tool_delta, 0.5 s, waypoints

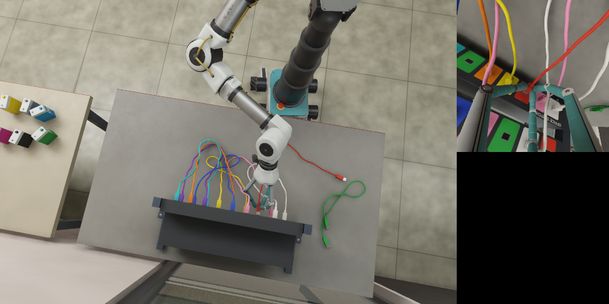R 118 1133 25, -4 77 -63, 100 -1 -8, 7, tips 0 -20 198, 5 2 198, -4 2 197. Base. Camera 1218, 0 98 20, 100 0 0

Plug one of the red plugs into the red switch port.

R489498509500499500501t500521493i489485493m509484493 B500500500
